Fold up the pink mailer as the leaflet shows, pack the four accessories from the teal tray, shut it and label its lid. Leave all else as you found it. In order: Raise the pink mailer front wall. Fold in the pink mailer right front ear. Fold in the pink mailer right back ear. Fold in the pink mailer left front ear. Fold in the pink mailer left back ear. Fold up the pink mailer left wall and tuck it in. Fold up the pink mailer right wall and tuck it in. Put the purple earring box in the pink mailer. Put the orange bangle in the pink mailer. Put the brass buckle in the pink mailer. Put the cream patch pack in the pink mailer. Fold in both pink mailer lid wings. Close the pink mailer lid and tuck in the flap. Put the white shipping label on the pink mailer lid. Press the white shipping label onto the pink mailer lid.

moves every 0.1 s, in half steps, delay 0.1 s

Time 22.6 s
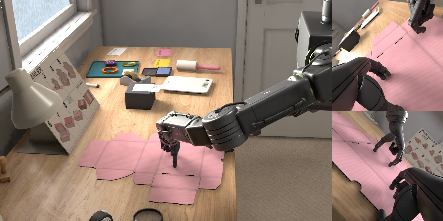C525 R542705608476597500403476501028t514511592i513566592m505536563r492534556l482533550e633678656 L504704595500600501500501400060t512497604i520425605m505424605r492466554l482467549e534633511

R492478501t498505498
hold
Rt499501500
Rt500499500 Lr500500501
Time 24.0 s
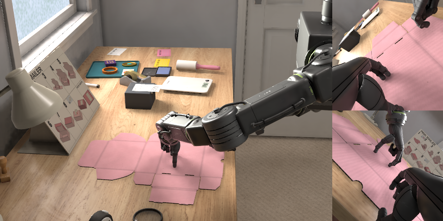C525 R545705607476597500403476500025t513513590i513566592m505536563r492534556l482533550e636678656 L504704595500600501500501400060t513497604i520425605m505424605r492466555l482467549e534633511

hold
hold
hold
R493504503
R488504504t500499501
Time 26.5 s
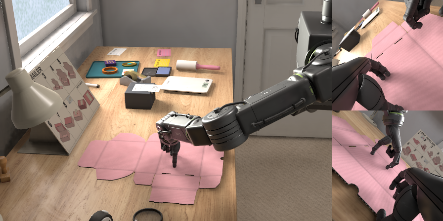C525 R541703608476597499403476500027t514511591i513566592m505536563r492534556l482533550e632678656 L504705595500600501500501400060t512497604i519425605m505424605r492466555l482467549e534633511

Rt500499501
Rt500496501
Rt500496501
R504502488
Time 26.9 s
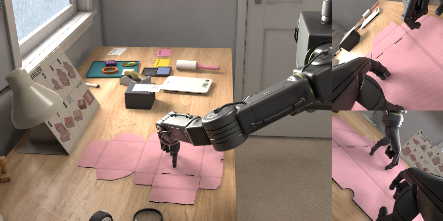C525 R541702608476597500403476500024t513515590i513566592m505536563r492534556l482533550e631678656 L504704595500600501500501400061t513497604i520425605m505424605r492466555l482467549e534633511

R510506468500498500500 L504522498
R516512457
R514516459 L505524496
R508522471 L505526496
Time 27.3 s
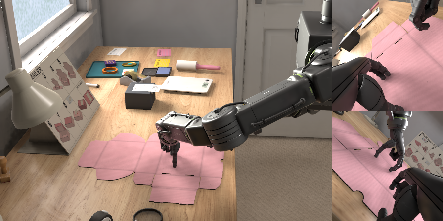C525 R542703603476597500403476500025t513513590i513566592m505536563r492534556l482533550e632679653 L504705595500600501500501400061t513498604i520425605m505424605r492466555l482467549e534633511

R503526485
R498522496
R492514501
R486506502
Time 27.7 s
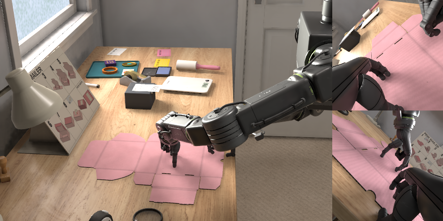C525 R543707601476597499403476500025t513513590i513566592m505536563r492534556l482533550e633680650 L504705595500600501500501400061t512498604i519425605m505424605r492466555l482467549e534633511

R483502503
R486502502
hold
hold
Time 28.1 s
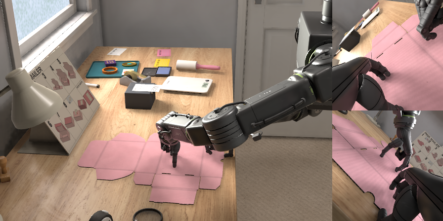C525 R541707601476597499403476500026t513512591i513566592m505536563r492534556l482533550e632680650 L504705595500600501500501400061t512498604i519425605m505424605r492466555l482467549e534633511

R493502503t500501500
hold
Rt500502500
hold
R492502501t500503500
R490502503
R490500503
R490494503t500504499
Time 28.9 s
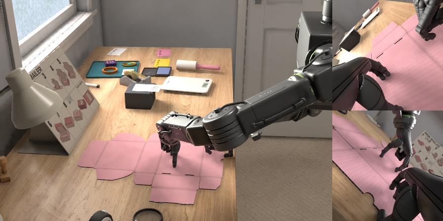C525 R541707601476597499403476500028t513511591i513566592m505536563r492534556l482533550e631680650 L504705595499600501500501400061t512497604i519425605m505424605r492466555l482467549e534633511

R490490503t500505499
R490482503t500506498
R489478502e485500504
R489474502t500507497
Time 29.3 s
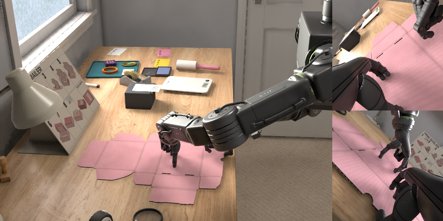C525 R541705601476597499403476500028t514510592i513566592m505536563r492534556l482533550e631680650 L504705595499600501500501400061t512498604i519425605m505424605r492466555l482467549e534633511

R489480502
Rt500508497
Rt500507496
Rt499507496
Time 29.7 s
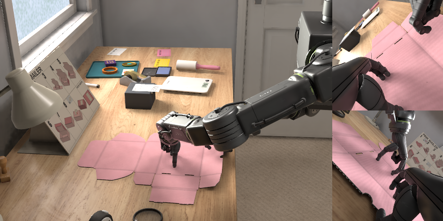C525 R540702601476597499403476499027t515511591i513566592m505536563r492534556l482533550e629680651 L504705595499600501500501400061t512498604i519425605m504424605r492466555l482467549e534633511

Rt499508496
hold
hold
Rt500506496
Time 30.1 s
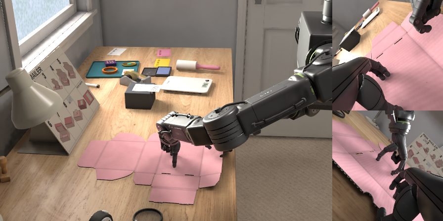C525 R541702601476597499403476499025t515513591i513566592m505536563r492534556l482533550e629680651 L504705595499600501500501400061t512497604i519425605m504424605r492466555l482467549e534633511

R484494501
R479482502
R473468503t500505496
R466462503t500505496
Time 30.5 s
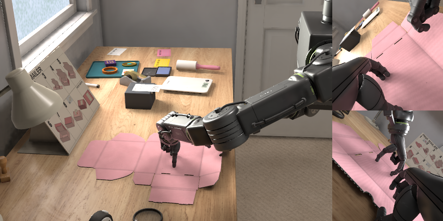C525 R540700601476597499403476499025t515514590i513566592m505536563r492534556l482533550e628680651 L504705595499600501500501400060t511497604i518425605m504424605r492466555l482467549e534633511

R458464507t501505497
R449470513t500501499
R451474522t499495502
R450482533500500497500t498494503 L505526496
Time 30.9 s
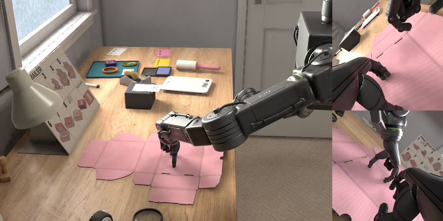C525 R533694603476597499403476500020t516518588i513566592m505536563r492534556l482533550e622681650 L504705595500600501500501400061t512498604i519425605m505424605r492466555l482467549e534633511

R448492539501500496500
R445504544501500496500
R445512537501500496500
R449518530
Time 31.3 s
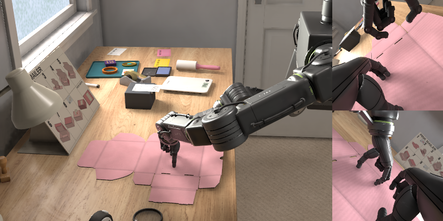C525 R525693608478597500403478499025t514513590i513566592m505536563r492534556l482533550e615680652 L504705595500600501500501400061t512498604i519425605m505424605r492466555l482467549e534633511

R455522519500500497500
R459526513
R467522509
hold
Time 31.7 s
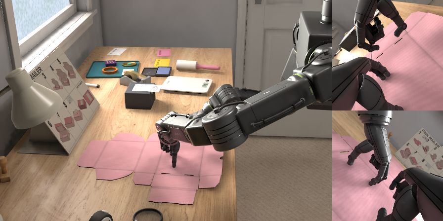C525 R518696612479598500402479499026t514513590i513566592m505536563r492534556l482533550e610679653 L504705595500600501500501400061t512498604i519425605m505424605r492466555l482467549e534633511

R502500501
R528484495e516502509
R552478492500498497500
R566478493500492493500
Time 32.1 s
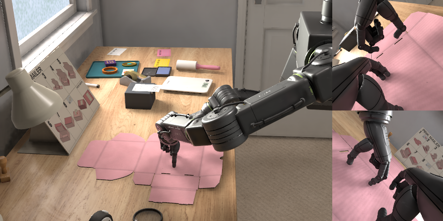C525 R518696612479598499402479499026t514513590i513566592m505536563r492534556l482533550e610679653 L504705595500600501500501400061t512498604i519425605m505424605r492466555l482467549e534633511

R564484496500488486500
R548486505503486482500
R531484505501484481500e482484536
R518478498501482481500e414430615
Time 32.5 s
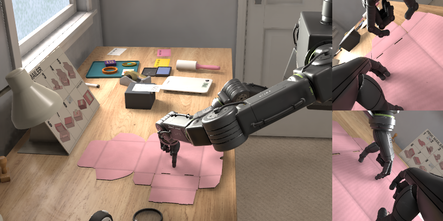C525 R528693612486599499401486493026t514513590i513566592m505536563r492534556l482533550e614678656 L504705595500600501500501400061t512498604i519425605m505424605r492466555l482467549e534633511

R517482517503482475500e389392654
R517482539505480469500e395378649
R516484543504484471500e431402601
R509486529
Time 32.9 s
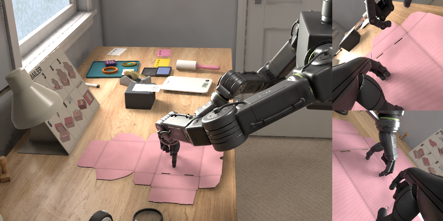C525 R531690614499600500402499482026t514513590i513566592m505536563r492534556l482533550e600665676 L504705595500600501500501400061t512498604i519425605m505424605r492466555l482467549e534633511

hold
R502498504501498496500
hold
hold
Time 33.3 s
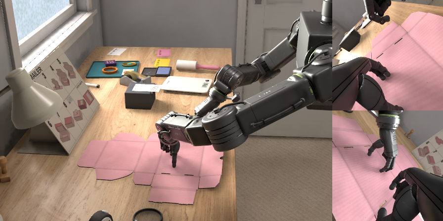C525 R532689617505600501402505479026t514513590i513566592m505536563r492534556l482533550e595658682 L504705595500600501500501400061t512498604i519425605m505424605r492466555l482467549e534633511

R516514492500508510500
R534526480497516522500
R551534472497522532500
R557538467496526537500
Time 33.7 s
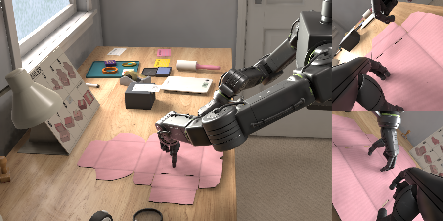C525 R535691615498600500401498484026t514513590i513566592m505536563r492534556l482533550e598660682 L504705595500600501500501400061t512498604i519425605m505424605r492466555l482467549e534633511

R555542468495524535500
R545544471495522531500e581542464
R533544477498514520500e571536465
R520544482e551526470
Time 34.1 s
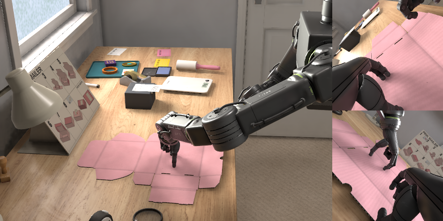C525 R543698610479598499402479498026t514513590i513566592m505536563r492534556l482533550e611668677 L504705595500600501500501400061t512498604i519425605m505424605r492466555l482467549e534633511

R508546489499502504500
R500544493
R490534498
R479518502
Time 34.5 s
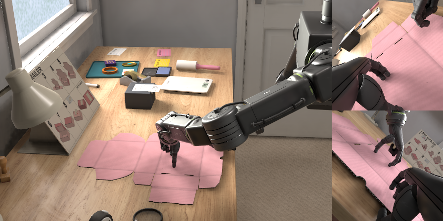C525 R545704608476597499403476500026t514513590i513566592m505536563r492534556l482533550e618671673 L504705595500600501500501400061t512498604i519425605m505424605r492466555l482467549e534633511

R472504505500500503500
R470494504499500504500
R476482503500500507500
R483472503500500510500t499500500
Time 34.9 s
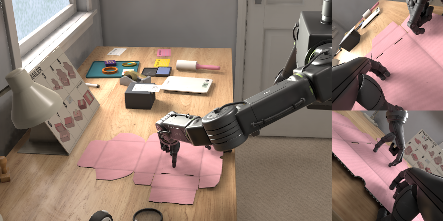C525 R540706608474597499403474500026t514513590i513566592m505536563r492534556l482533550e616671672 L504705595500600501500501400061t512498604i519425605m505424605r492466555l482467549e534633511

R490474503
Rt499501500
hold
Rt499502499
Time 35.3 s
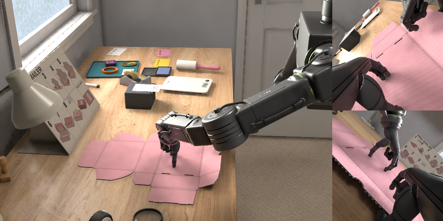C525 R539702608470596500404470500027t514512591i513566592m505536563r492534556l482533550e616671672 L504705595500600501500501400061t512498604i519425605m505424605r492466555l482467549e534633511

hold
hold
Rt499502499
R492492501
R483476503500500497500
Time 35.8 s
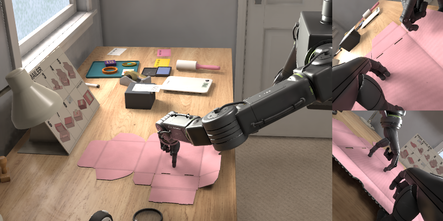C525 R539702608470595500405470500026t514513591i513566592m505536563r492534556l482533550e616671672 L504705595500600501500501400061t512498604i519425605m505424605r492466555l482467549e534633511

R470464504499500494500
R459458506500500490500t499502499
R447460509500500490500e441490500
R439466511500500490500
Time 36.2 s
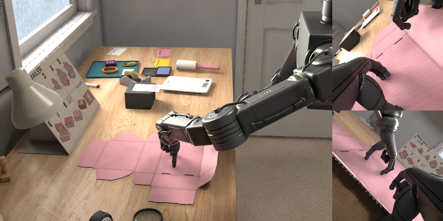C525 R535698609473596500404473500026t514513591i513566592m505536563r492534556l482533550e612671672 L504705595500600501500501400061t512498604i519425605m505424605r492466555l482467549e534633511

R433478512500500490500
R430492512t498502499
R435506513499500494500
R443516511t499502499
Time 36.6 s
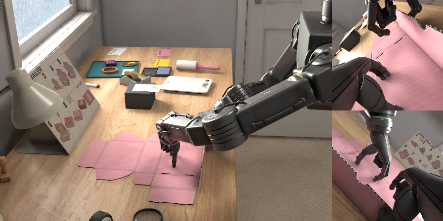C525 R526694611478598499402478500025t514513590i513566592m505536563r492534556l482533550e602669671 L504705595500600501500501400061t512498604i519425605m505424605r492466555l482467549e534633511

R451524510
R455526508
R467522506
R478514504
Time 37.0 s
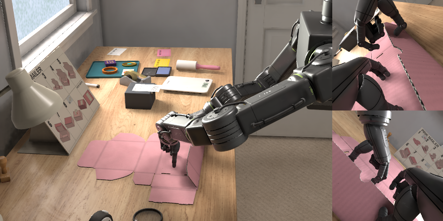C525 R517697612479598499402479500024t513514589i513566592m505536563r492534556l482533550e598669670 L504705595500600501500501400061t512498604i519425605m505424605r492466555l482467549e534633511

hold
Rt500501500
Rt501501500
hold
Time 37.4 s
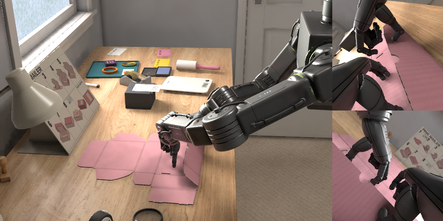C525 R515698613479598499402479500025t514513590i513566592m505536563r492534556l482533550e597669669 L504705595499600501500501400061t511498604i519425605m505424605r492466555l482467549e534633511

Rt502501500
hold
R500504500t501501500
R517494497
R539484493501498498500e514498512
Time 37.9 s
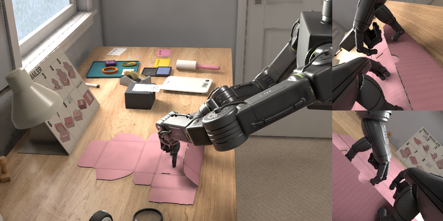C525 R515698613479598499402479500025t515513590i513566592m505536563r492534556l482533550e597668669 L504705595499600501500501400061t511498604i519425605m505424605r492466555l482467549e534633511

R560480491501494496500e521496519
R571480493501490488500e520492527
R567480503501484478500
R557476513503478468500t499500500
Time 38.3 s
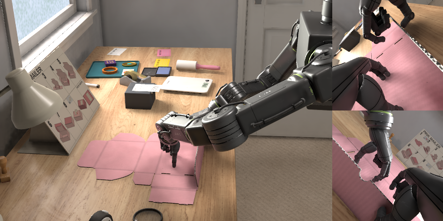C525 R523695612481598499402481497025t515514590i513566592m505536563r492534556l482533550e600668672 L504705595500600501500501400061t512498604i519425605m505424605r492466555l482467549e534633511

R542472524504472463500e474452550
R528470530505472465500e464440555
R517478524504480473500t499500500e469450544
R508486516
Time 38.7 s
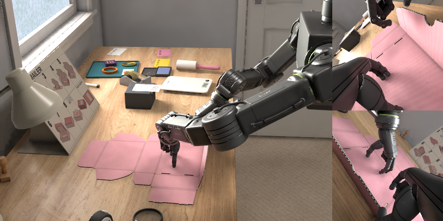C525 R532690615501600500402501482025t514514590i513566592m505536563r492534556l482533550e598662679 L504705595500600501500501400061t512498604i519425605m505424605r492466555l482467549e534633511

hold
hold
R500500500500498500500
hold
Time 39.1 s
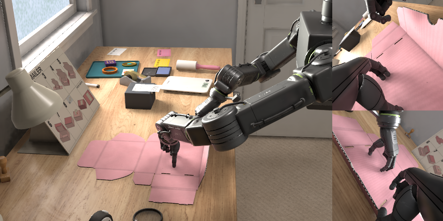C525 R533689616505600501402505479025t514514590i513566592m505536563r492534556l482533550e595658682 L504705595500600501500501400061t512498604i519425605m505424605r492466555l482467549e534633511

hold
hold
hold
R516500516501496496500t499502500i500497500e507480525
R536498533502492494500t500504500i501495500e517456549
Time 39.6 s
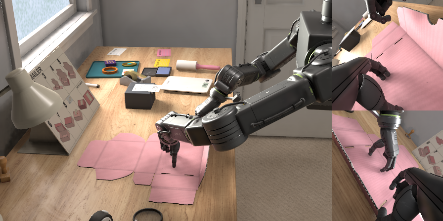C525 R533689616505600501402505479025t514514590i513566592m505536563r492534556l482533550e595658683 L504705595500600501500501400061t512498604i519425605m505424605r492466555l482467549e534633511

R560496557502486490500i501495500e532426579
R573500571502480490500t500503500i500495500e552416586
R565528570504476488500i500495500e560430571
R543556560502474490500t500502500i500495500
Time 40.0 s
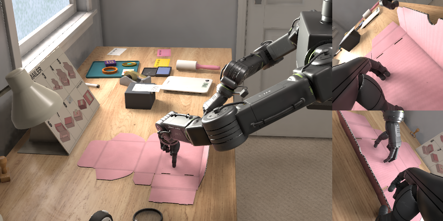C525 R543689626509600503405510471018t514518590i514559592m505536563r492534556l482533550e600648693 L504705595500600501500501400061t512498604i519425605m505424605r492466555l482467549e534633511

R508566545500474493500t501503500i501495500
R478558531501474496500t501503500i501495500e508500503
R453536525501474498500t501504500i500498502
R437512520501472498500t500504500i499499503
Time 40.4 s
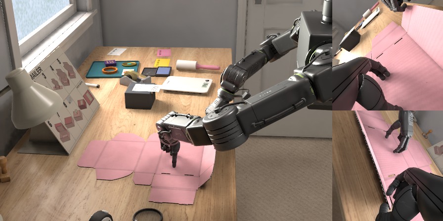C525 R544698633512599506411514457010t514521590i516550590m505536563r492534556l482533550e607643699 L504705595499600501500501400061t511498604i519425605m505424605r492466555l482467549e534634511

R431490510500468500500t500504500i500496501
R430484499500462500500t499504499i500498500
R435486488500458500500t501511495i502492495m500500498r500500498l500500498
R442488479500454500500t502517491i503486489m500500497
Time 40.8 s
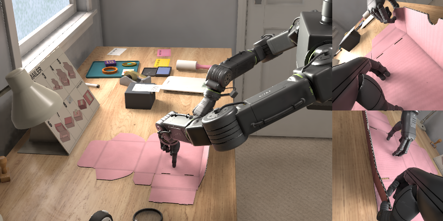C525 R533698635512599508421514440005t514525590i515547591m505536562r492534556l482533550e600643697 L504705595500600501500501400061t512498604i519425605m505424605r492466555l482467549e534634511

R453488467499454502500t502517490i503486489r500500497l501500498
R464488457499452502500t502516492i503486491m500500497l501500498
R475490448500454500500t502516492i503485491r500500498
R487492442500454500500t503516492i503485491m500500497r500500498l500500498
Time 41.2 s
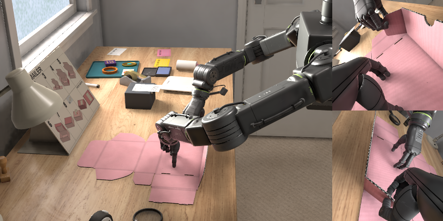C525 R526696629509599511440514421000t514530588i516543589m505536559r492534553l482533548e591643693 L504705595500600501500501400061t512498604i519425605m505425605r492466555l482467549e534633511

R498496433500454500500t503518491i503484490r500500498l500500498
R511502432500456500500t504518490m500500497r500500498
R522508437500462500500
R532514447501472498500t506518488i504484487m500500498r500500498l500501498
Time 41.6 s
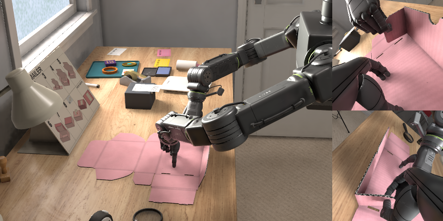C525 R525694619505599512462513408000t512530590i516543591m505536555r492533550l482533545e583644687 L504705595500600501500501400061t512498604i519425605m505425605r492466555l482467549e534633511

R535518457500480500500
R535518464500486500500i504484486m500501499r500501498
R526514477
R515508486
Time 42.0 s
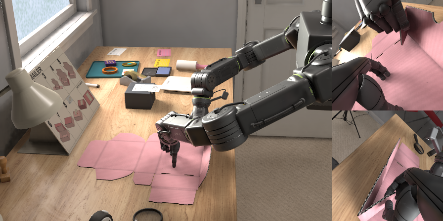C525 R530696612504599513474514404000t508530589i516543591m505537554r492534548l482534544e581646684 L504705595500600501500501400061t512498604i519425605m505424605r492466555l482467549e534633511

Rt509520489i504482485m500501499r500501499l500501499
hold
hold
Rt511520489r499501500
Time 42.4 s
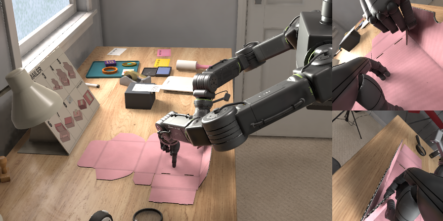C525 R531697611504599513475514404000t506533588i517540591m505538553r492535547l482535543e581647683 L504705595500600501500501400061t512498604i519425605m505425605r492466555l482467549e534634511

hold
Rt511516492i503487489
Rt511511495i502490492m500500501l500500501
Rt511508497i502493494m500499502r500500501
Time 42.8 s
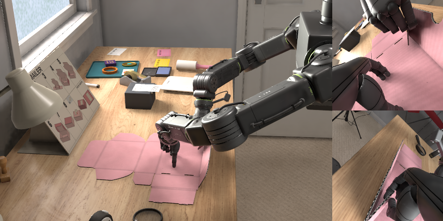C525 R531697610504599513474514404000t505536588i517540591m505538553r491536547l482535543e581647683 L504705595500600501500501400061t512498604i519425605m505424605r492466555l482467549e534633511

R497498505t508507497i501493494m500500502
R487490515t508503499i501498497m500500503r500499502l501498502
R475476529498502499500t509497501i499505499m500500504r500499505l501497503
R465454539494506501500t508493502i498509500m500500505r500499504l500499503
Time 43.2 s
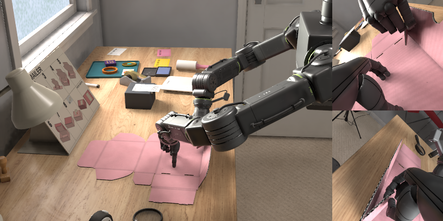C525 R530696612504599513474514404000t506536588i517542592m505538556r491535549l482534545e581647684 L504705595500600501500501400061t512498604i519425605m505424605r492466555l482467549e534633511

R463440542492508501500t508493502i498508500m500500505l500500502
R467438536490506503500t506495501i499506500m500500502r500500502
R474448526490506503500t503498500i500502500m500500502l500500501
R484468516t501500500r500500502l500500501
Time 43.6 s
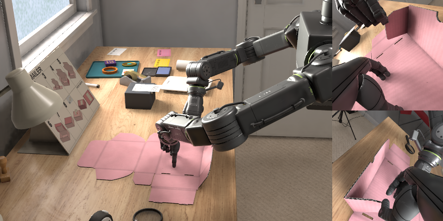C525 R525688617503599510471510405003t514529590i515551591m505537561r491534553l482533547e581642687 L504705595500600501500501400061t512498604i519425605m505424605r492466555l482467549e534633511

Rt499501500i500499500l500500501e500488507
Rm500499501l501500501
Rr500500501l501500501
R500500500
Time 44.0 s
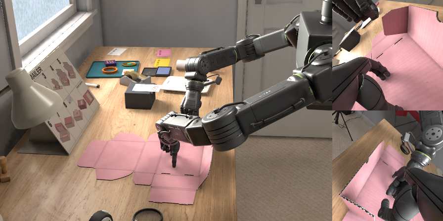C525 R523684619502600507469507405003t515529591i515551591m505537562r491534555l482533549e582640688 L504705595500600501500501400061t512498604i519425605m505424605r492466555l482467549e534633511

Rl500500501
Rt500498500i500501500
R485502511496498499500t500492501i499507500
R466506527492496501500t499488501i498512500
R438510549483494503500t499489499i498513500
